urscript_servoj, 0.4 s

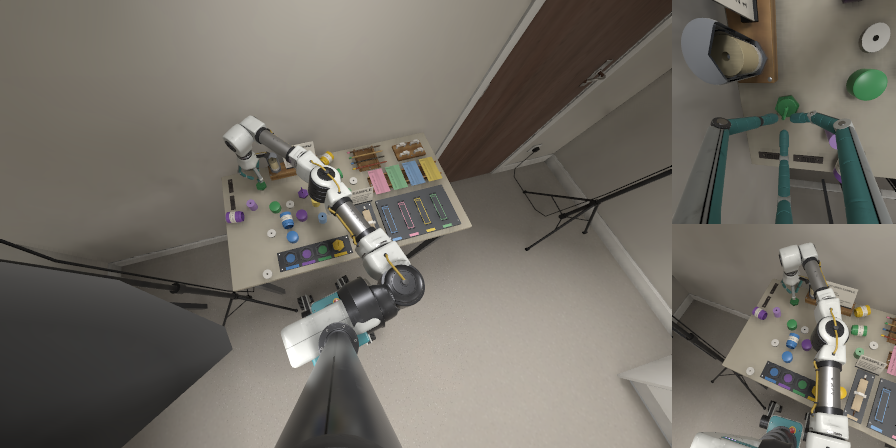R joints 87 -3 -76 27 -106 83 70, 750 67 93, 15 6 -99, -75 65 -7, 21, tips 0 -17 199, 15 9 200, -15 9 199. Torso joints 375. Camera 51 -27 1014, 32 -15 -93, -42 -91 0
servoj([1.5132, -0.0462, -1.3292, 0.4795, -1.8517, 1.4484, 1.2189])
rq_move(224)
set_thumb([0.000, -0.017, 0.199])
set_index([0.015, 0.009, 0.200])
set_middle([-0.015, 0.009, 0.199])
set_torso([0.375])

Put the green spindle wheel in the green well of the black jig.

servoj([1.4700, -0.0836, -1.3381, 0.4015, -1.8624, 1.3877, 1.1823])
